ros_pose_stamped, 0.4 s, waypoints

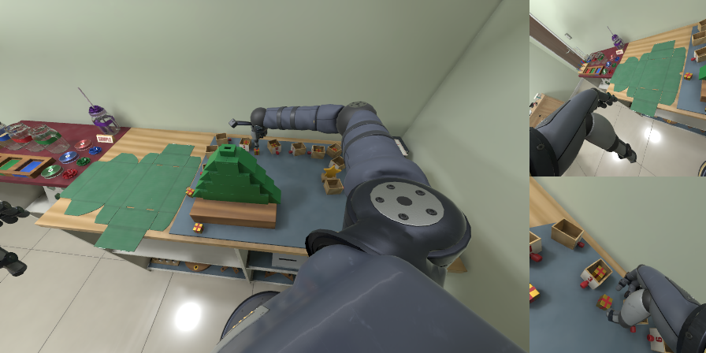R 630 -466 76, 0 0 -100, 80 -59 0, 25, tips 15 19 124, 15 74 126, 6 44 74, -10 40 66, -21 39 60. L 459 180 332, 0 0 -100, -100 0 0, 96, tips 15 12 123, 21 -106 124, 4 -106 125, -13 -107 122, -28 -104 102. Base. Head -42 50. Camera 107 -51 618, 48 -43 -77, -67 -74 0
right_pose: {position: {x: 0.6299, y: -0.4657, z: 0.0760}, orientation: {x: 0.893, y: 0.451, z: 0.000, w: 0.001}}
right_gripper: {position: 0.0248}
right_thumb: {thumb_x: 0.0148, thumb_y: 0.0194, thumb_z: 0.1242}
right_index: {index_x: 0.0147, index_y: 0.0742, index_z: 0.1257}
right_middle: {middle_x: 0.0064, middle_y: 0.0440, middle_z: 0.0741}
right_ring: {ring_x: -0.0103, ring_y: 0.0402, ring_z: 0.0660}
right_little: {little_x: -0.0214, little_y: 0.0393, little_z: 0.0596}
left_pose: {position: {x: 0.4595, y: 0.1800, z: 0.3320}, orientation: {x: 0.707, y: -0.707, z: 0.000, w: 0.001}}
left_gripper: {position: 0.0960}
left_thumb: {thumb_x: 0.0151, thumb_y: 0.0120, thumb_z: 0.1231}
left_index: {index_x: 0.0211, index_y: -0.1057, index_z: 0.1242}
left_middle: {middle_x: 0.0040, middle_y: -0.1062, middle_z: 0.1253}
left_ring: {ring_x: -0.0125, ring_y: -0.1069, ring_z: 0.1215}
left_little: {little_x: -0.0281, little_y: -0.1044, little_z: 0.1022}
base: {forward: 0.0000, left: 0.0000, turn_left: 0.000}
head: {pan: -0.730, tilt: 0.871}

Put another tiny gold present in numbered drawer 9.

right_pose: {position: {x: 0.6300, y: -0.4661, z: 0.0384}, orientation: {x: 0.891, y: 0.455, z: -0.001, w: -0.001}}
right_thumb: {thumb_x: 0.0149, thumb_y: 0.0188, thumb_z: 0.1242}
right_index: {index_x: 0.0146, index_y: 0.0743, index_z: 0.1257}
right_middle: {middle_x: 0.0063, middle_y: 0.0440, middle_z: 0.0741}
right_ring: {ring_x: -0.0103, ring_y: 0.0402, ring_z: 0.0661}
right_little: {little_x: -0.0211, little_y: 0.0393, little_z: 0.0597}
left_pose: {position: {x: 0.4597, y: 0.1798, z: 0.3319}, orientation: {x: 0.707, y: -0.707, z: 0.000, w: 0.001}}
